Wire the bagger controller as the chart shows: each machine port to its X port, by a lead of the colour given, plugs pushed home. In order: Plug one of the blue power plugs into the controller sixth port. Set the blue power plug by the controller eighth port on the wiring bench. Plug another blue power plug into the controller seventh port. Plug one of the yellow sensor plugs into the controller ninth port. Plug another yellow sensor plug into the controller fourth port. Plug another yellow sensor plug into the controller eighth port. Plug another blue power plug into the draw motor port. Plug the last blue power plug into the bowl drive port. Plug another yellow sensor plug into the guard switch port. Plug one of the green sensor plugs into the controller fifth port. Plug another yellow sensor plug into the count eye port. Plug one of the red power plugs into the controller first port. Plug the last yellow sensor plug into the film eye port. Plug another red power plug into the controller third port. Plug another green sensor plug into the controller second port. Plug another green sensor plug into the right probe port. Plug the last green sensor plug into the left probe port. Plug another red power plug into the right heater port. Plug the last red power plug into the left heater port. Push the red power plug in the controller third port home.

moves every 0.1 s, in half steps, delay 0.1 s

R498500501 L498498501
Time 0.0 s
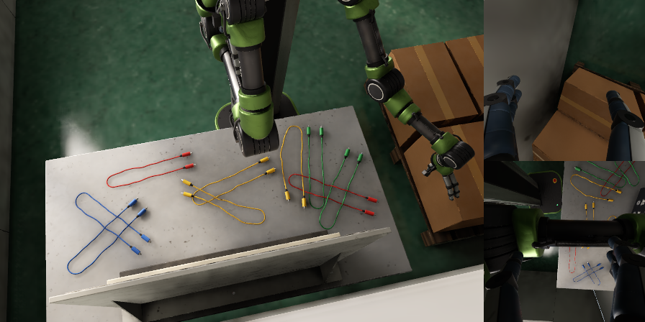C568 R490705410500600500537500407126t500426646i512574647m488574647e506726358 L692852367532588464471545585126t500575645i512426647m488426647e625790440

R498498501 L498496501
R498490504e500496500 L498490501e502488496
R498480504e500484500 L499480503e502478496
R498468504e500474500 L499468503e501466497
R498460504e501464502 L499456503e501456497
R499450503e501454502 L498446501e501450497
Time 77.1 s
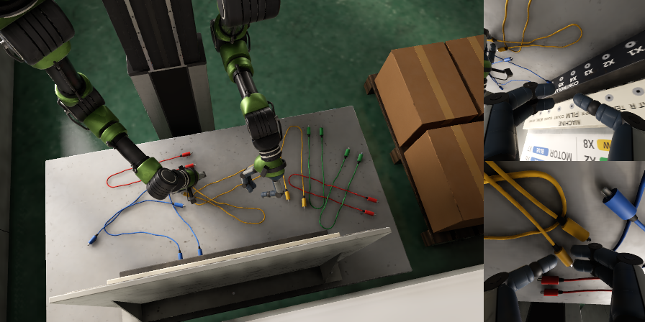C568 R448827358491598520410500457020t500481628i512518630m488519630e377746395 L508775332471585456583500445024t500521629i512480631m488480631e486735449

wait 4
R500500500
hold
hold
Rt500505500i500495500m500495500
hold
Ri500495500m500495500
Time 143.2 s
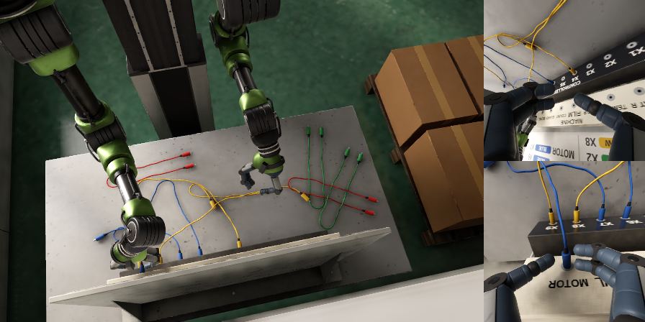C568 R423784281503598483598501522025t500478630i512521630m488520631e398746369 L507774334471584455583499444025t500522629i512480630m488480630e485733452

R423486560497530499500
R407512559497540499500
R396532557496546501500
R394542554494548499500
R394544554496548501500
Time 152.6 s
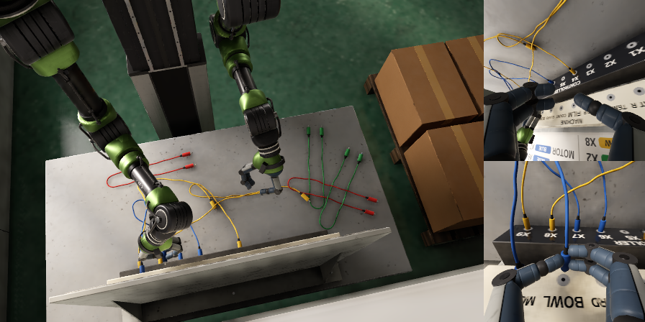C568 R439789288504598482595503532004t500491626i512513630m488512631e400746371 L507774334471584455583499444025t500522629i512480630m488480630e485733452

R500496490497502499500
R499496488
R499496488499502498500
R499496488
R502496489
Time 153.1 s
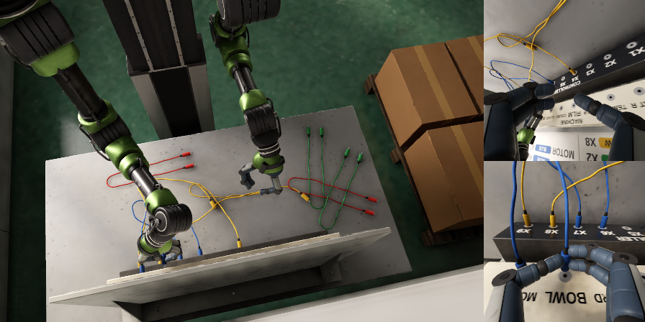C568 R439789286504598480595503531004t500491626i512513630m488512631e401746370 L507774334471584455583499444025t500522629i512480630m488480630e485733452

R502498489
R502498489
R500498490
R500498490
R500498490
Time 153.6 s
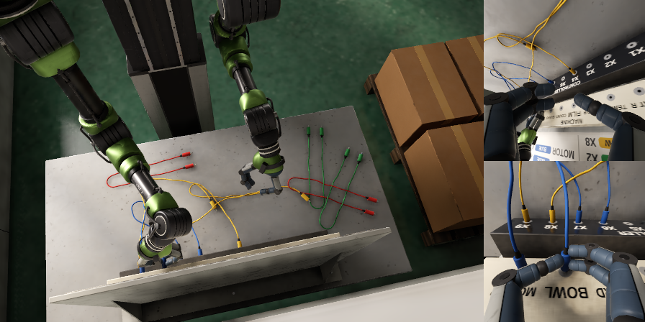C568 R440789283504598480595502531004t500491626i512513630m488513631e402746368 L507774334471584455583499444025t500522629i512480630m488480630e485733452

R501496487t500512493i500488494m500487492
R501496487497502499500t500513491i500487492m500485491
Rt500515490i500485492m500484490
hold
hold
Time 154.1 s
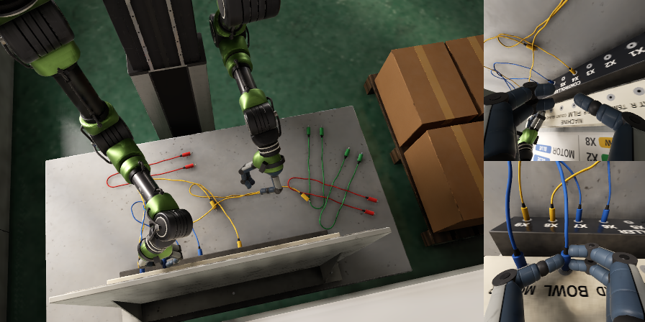C568 R440788282504598480595503531004t500492626i512513630m488513631e403745367 L507774335471584455583499444025t500522629i512480630m488480630e485733452

R500496490
R501496487
R501496484
R502494482
R502494479
R503494476
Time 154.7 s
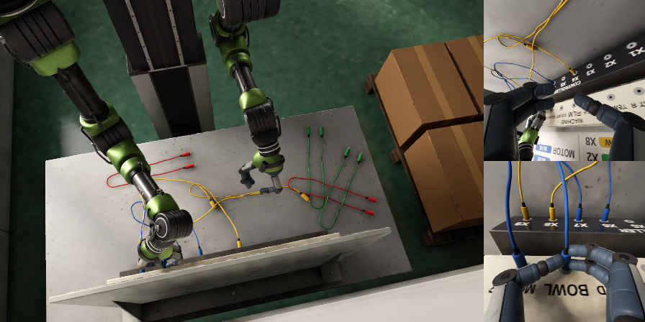C568 R440788282504598480595503531004t500492626i512513630m488513632e403745366 L507774335471584455583499444025t500522629i512480630m488480630e485733452

R505494475
R504496481
hold
hold
hold
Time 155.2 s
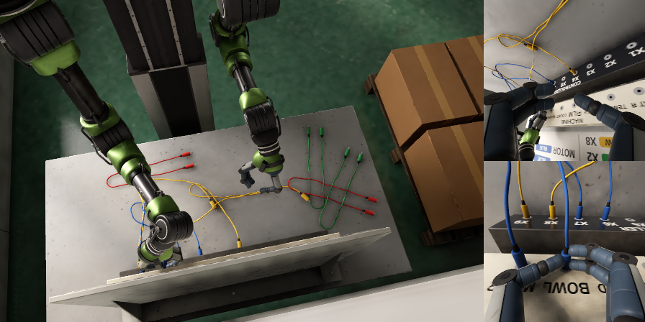C568 R440788281504598480595503531004t500492626i512513630m488513632e403745365 L507774335471584455583499444025t500522629i512480630m488480630e485733452

hold
R500494493t500508495i500492496m500491495 L517492496508500494500
R499494503t500500501i500499500m500499500 L535480498518500490500
R498494504t500498500i500501500m500501500 L554468497528500484500
R498496504t500497500i500502500m500503500 L565460499532500480500
Rt500497499i500503499m500504499 L566458501534500479500
